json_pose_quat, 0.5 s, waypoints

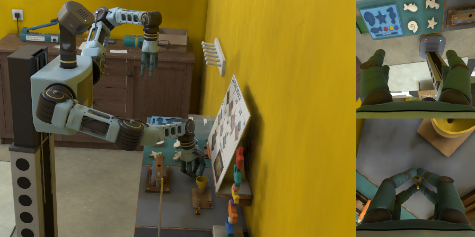R 570 23 28, 29 3 -96, -69 -68 -24, 0, tips 19 -4 130, 19 9 130, -19 11 129, -19 -1 128. L 316 292 371, 0 0 -100, 0 -100 0, 112, tips 19 66 131, 19 -66 131, -19 -66 131, -19 66 131. Base. Camera 639 -1681 1011, -8 91 -40, 99 12 6
{"right": {"position": [0.570, 0.023, 0.028], "rotation": [0.074, -0.909, 0.390, -0.128], "gripper": 0.000, "thumb": [0.019, -0.004, 0.130], "index": [0.019, 0.009, 0.130], "middle": [-0.019, 0.011, 0.129], "ring": [-0.019, -0.001, 0.128]}, "left": {"position": [0.316, 0.292, 0.371], "rotation": [0.001, 1.000, 0.000, -0.001], "gripper": 0.112, "thumb": [0.019, 0.066, 0.131], "index": [0.019, -0.066, 0.131], "middle": [-0.019, -0.066, 0.131], "ring": [-0.019, 0.066, 0.131]}, "base": [0.000, 0.000, 0.000]}

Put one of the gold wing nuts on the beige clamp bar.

{"right": {"position": [0.499, 0.038, 0.126], "rotation": [0.056, -0.969, 0.214, -0.115], "thumb": [0.018, 0.020, 0.113], "index": [0.019, -0.029, 0.100], "middle": [-0.019, -0.021, 0.107], "ring": [-0.019, 0.028, 0.104]}}
